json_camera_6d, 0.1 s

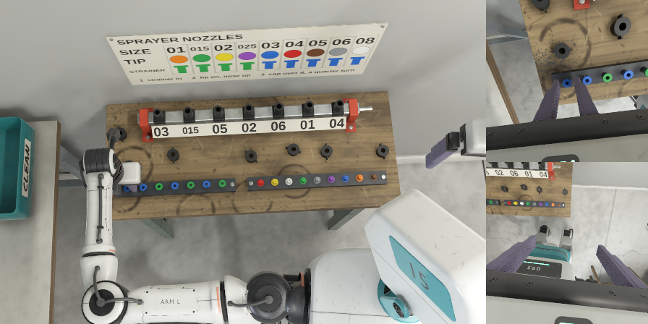R 403 1 930, 1 25 97, 100 6 -2, 128. L -307 66 1380, 0 25 97, 100 -5 1, 30. Base. Camera 1399, -1 -25 -97
{"right": {"position": [0.403, 0.001, 0.930], "rotation": [0.061, -0.967, 0.248, 0.998, 0.057, -0.023], "gripper": 0.128}, "left": {"position": [-0.307, 0.066, 1.380], "rotation": [-0.046, -0.967, 0.250, 0.999, -0.045, 0.009], "gripper": 0.030}, "base": [0.000, 0.000, 0.000]}

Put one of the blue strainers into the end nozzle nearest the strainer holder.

{"right": {"position": [0.403, 0.001, 0.930], "rotation": [0.061, -0.967, 0.248, 0.998, 0.057, -0.023], "gripper": 0.128}, "left": {"position": [-0.307, 0.067, 1.383], "rotation": [-0.046, -0.967, 0.251, 0.999, -0.045, 0.008], "gripper": 0.030}, "base": [0.000, 0.000, 0.000]}
